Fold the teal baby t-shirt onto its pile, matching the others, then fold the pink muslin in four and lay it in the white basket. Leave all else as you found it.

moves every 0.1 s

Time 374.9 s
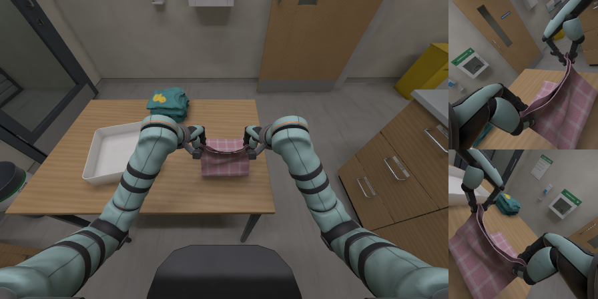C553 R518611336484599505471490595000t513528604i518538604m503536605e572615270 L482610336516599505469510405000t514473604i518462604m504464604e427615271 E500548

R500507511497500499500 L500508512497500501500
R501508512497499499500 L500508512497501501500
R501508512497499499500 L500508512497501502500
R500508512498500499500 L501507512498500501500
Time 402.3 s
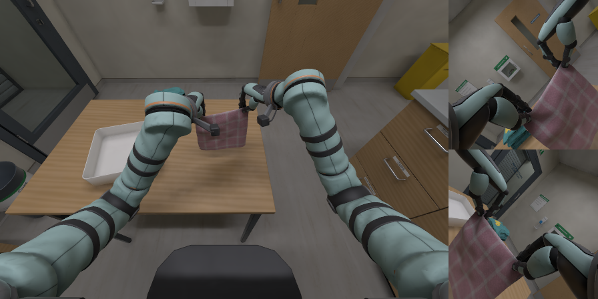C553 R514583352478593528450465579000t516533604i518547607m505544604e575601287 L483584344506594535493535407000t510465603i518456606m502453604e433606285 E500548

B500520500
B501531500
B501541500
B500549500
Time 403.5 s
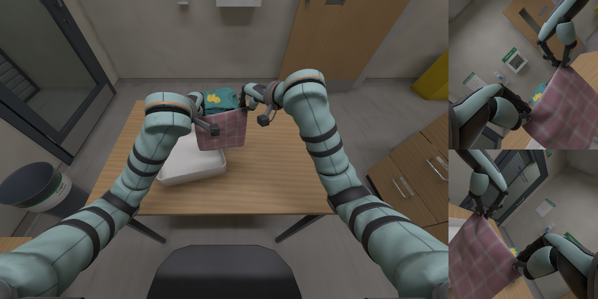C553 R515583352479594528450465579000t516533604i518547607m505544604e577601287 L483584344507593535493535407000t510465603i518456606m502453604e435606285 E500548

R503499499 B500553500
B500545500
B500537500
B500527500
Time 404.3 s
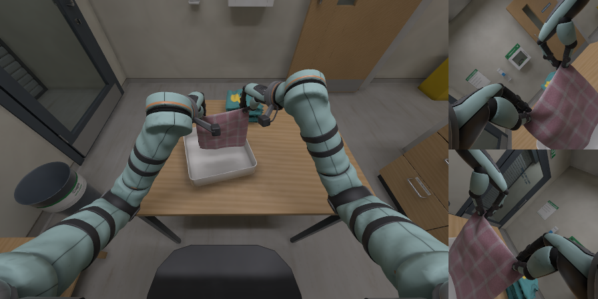C553 R515584352478593528450465579000t516533604i518547607m505544604e577601286 L483584344506594535493535407000t510465603i518456606m502453604e435606285 E500548

hold
hold
hold
hold
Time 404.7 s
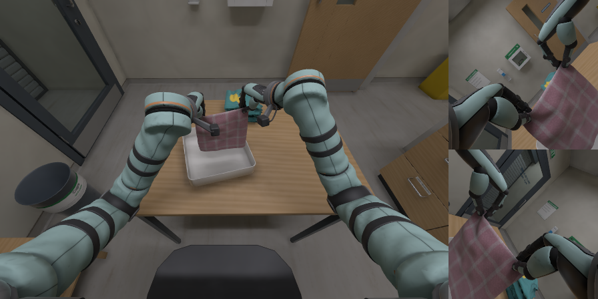C553 R514583352478593528450465579000t516533604i518547607m505544604e576601287 L483584344506594535493535407000t510465603i518456606m502453604e434606285 E500548

hold
hold
hold
hold
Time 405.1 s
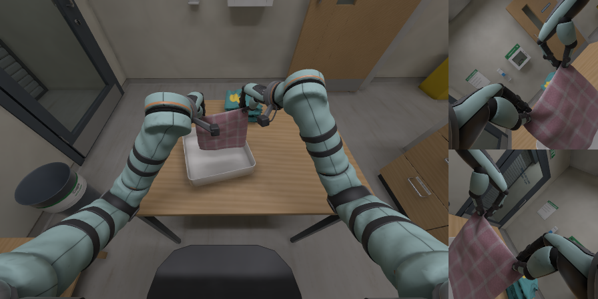C553 R514583352478593528450465579000t516533604i518547607m505544604e576601287 L483584344506594535493535407000t510465603i518456606m502453604e433606285 E500548

hold
hold
hold
hold
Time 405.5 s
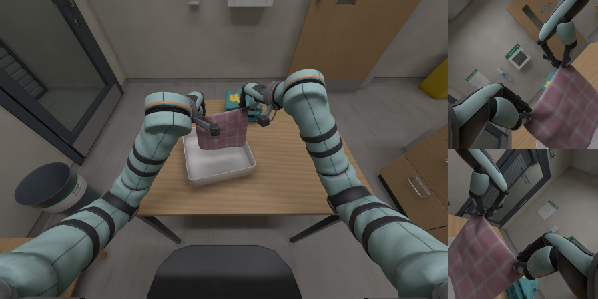C553 R515583352478593528450465579000t516533604i518547607m505544604e576601287 L483584344506594535493535407000t510465603i518456606m502453604e434606285 E500548

hold
hold
hold
hold
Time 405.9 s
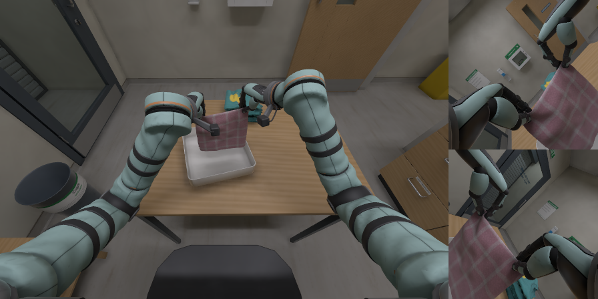C553 R515583352478593528450465579000t516533604i518547607m505544604e576601287 L483584344506594535493535407000t510465603i518456606m502453604e434606285 E500548

hold
hold
hold
hold
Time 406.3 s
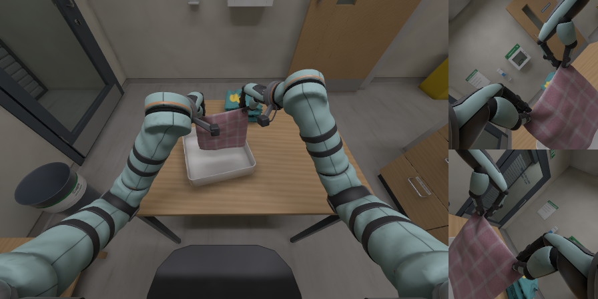C553 R515584352478593528450465579000t516533604i518547607m505544604e576601287 L483584344506594535493535407000t510465603i518456606m502453604e434606285 E500548

hold
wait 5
R499500494 L499500494
R498502489 L498502489
R498503488499500499500 L498503487499500500500
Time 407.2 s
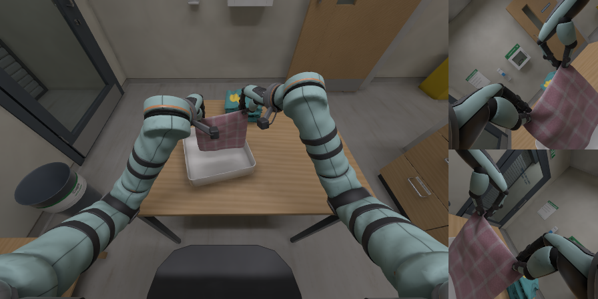C553 R514584350478593528450464579000t516533604i518547607m505544604e576602285 L482584342506593535493535407000t510465603i518456606m502453604e434607283 E500548

R498503488 L498503488
R498503488 L498503489e496503495
R498503488 L498503488e493502496
R498504488 L498503488499500500500e495503495
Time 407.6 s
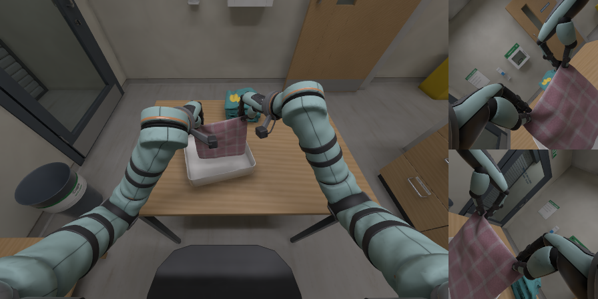C553 R513586345479594528450466580000t516533604i518546607m505544604e577604283 L482587337506594534493535406000t510465603i518456606m502453604e433609281 E500548

R498504488499499500500 L498503488e499505494
R499504490499499499500 L499504489499500500500
R500505491499500499500 L500506491
R500506492 L500506492499500500500
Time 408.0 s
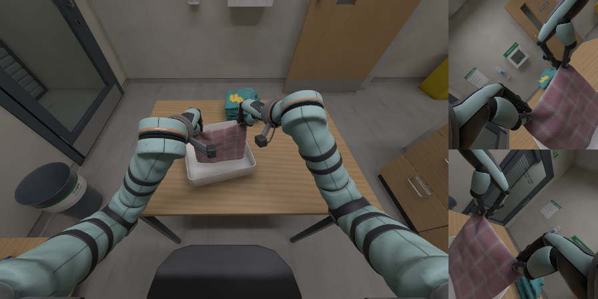C553 R513589341480594526449467580000t516533604i518546607m505544604e577607281 L481589333506594533493533406000t510465603i518456606m502453604e432612278 E500548

R500506492499500499500 L499506492498500500500
R500506492498500499500 L500506492
R500505492 L500506492499500500500
R500505492 L500506492499500500500
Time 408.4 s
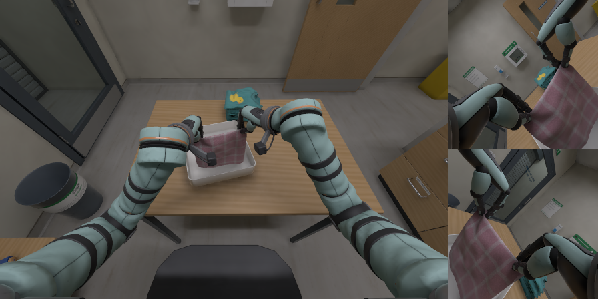C553 R513592338481595525449469580000t516533604i518546607m505544604e578608278 L481592330506595531493531405000t510465603i518456606m502453604e432614275 E500548

R500506492499500499500 L500505492499500500500
R500505494 L500504494498500500500
R500504496499500499500 L500504496
R500504497 L500504497499500501500
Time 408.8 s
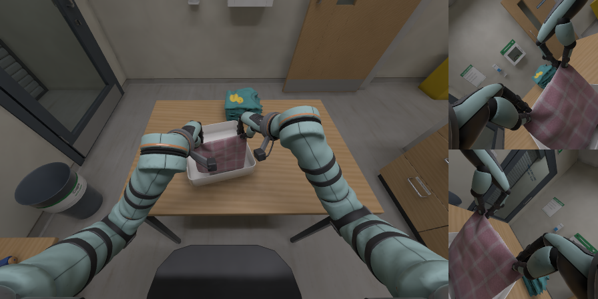C553 R513595336481595524449470581000t516533604i518546607m505544604e578610277 L481595328506595529493530405000t510465603i518456606m502453604e432615272 E500548

R500503497499499499500 L500504497499500501500
R501503497 L500504497499500500500
R501504497499500500500 L500503497499500500500
R500504497 L500503497499500500500
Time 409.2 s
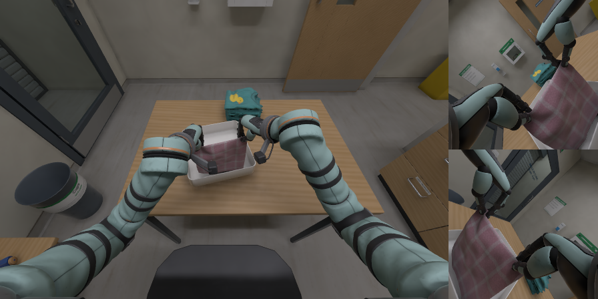C553 R513597335482596522448472581000t516533604i518546607m505544604e579611275 L482597327506596528492528404000t510465603i518456606m502453604e431616271 E500548

R500503497499500499500 L501503497499500500500
R500501498499500499500 L500502498499500500500
hold
R500498499
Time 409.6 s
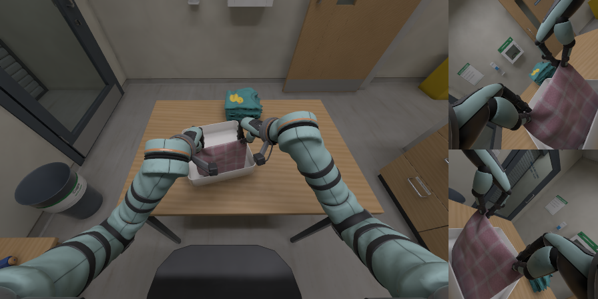C553 R513599334483596521448473581000t516533604i518546607m505544604e579611275 L482599326506596526492527404000t510465603i518456606m502453604e431616270 E500548

hold
Rm499491496 L500498498
hold
hold
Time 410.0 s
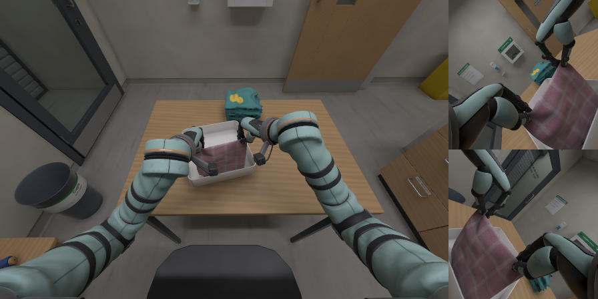C553 R513599334483596521448473581000t516533604i518546607m505544604e579611275 L482599326506596526492527404000t510465603i518456606m502453604e431616270 E500548

hold
Rm500491495
hold
Ri497471484
hold
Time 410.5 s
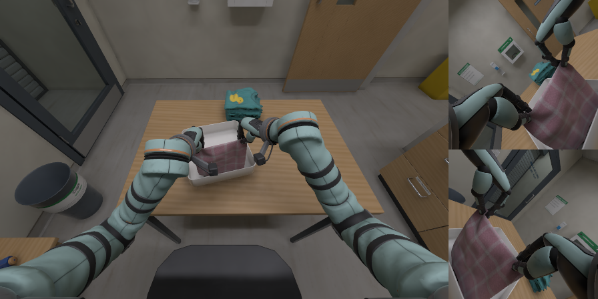C553 R513599334483596521448473581000t516533604i518546607m505544604e579611275 L482599326506596526492527404000t510465603i518456606m502453604e431616270 E500548

hold
hold
hold
R500500499 L500500499
R500502499 L500502499
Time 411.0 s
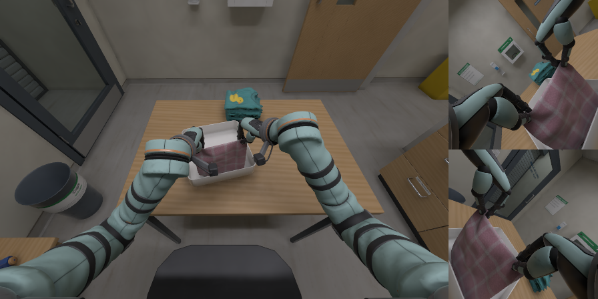C553 R513599334483596521448473581000t516533604i518546607m505544604e579611274 L482599326506596526492527404000t510465603i518456606m502453604e431616270 E500548

R500502499 L499502499
R500502499 L499502500
R500503499 L500502500e492498502
R500503500 L500502499
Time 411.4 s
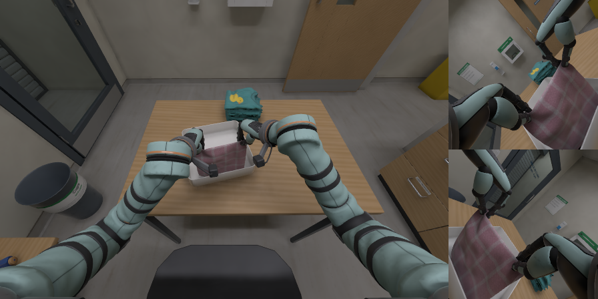C553 R513601334483596521448473581000t516533604i518546607m505544604e579612273 L482601326506596526492527404000t510465603i518456606m502453604e429616270 E500548

R499501503 L499502502
R498501505 L498501505
R498501506499500500500 L497500507499500500500
R498501507499500499500 L498501507
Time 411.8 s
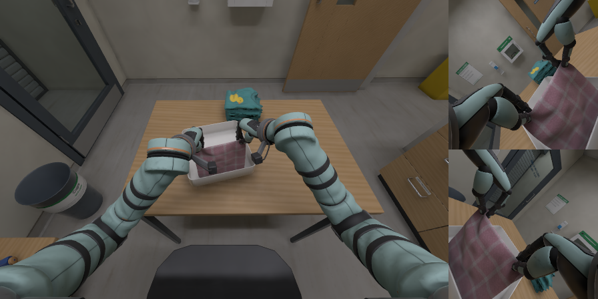C553 R513602337483597520448474581000t516533604i518546607m505544604e579611274 L481602329506597525492526404000t510465603i518456606m502453604e427615271 E500548

R498500507 L498501507
R498500507 L498501507499500500500
R498501506499500500500 L498501506
R498502506 L498501506
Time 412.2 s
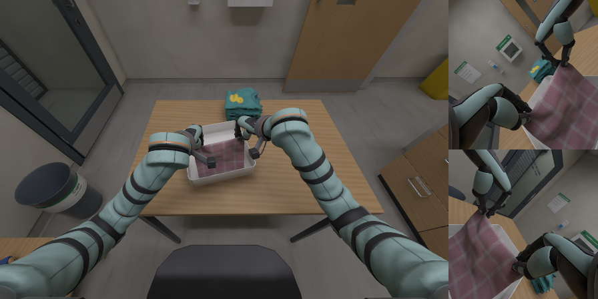C553 R512603340484597519448476582000t516533604i518546607m505544604e578610276 L480603332506597524492525403000t510465603i518456606m502453604e425614273 E500548

R498502507499500499500 L498502507499500500500
R498502507 L497502507
R498502507 L498502507499500500500
R498502506499500499500 L498502506
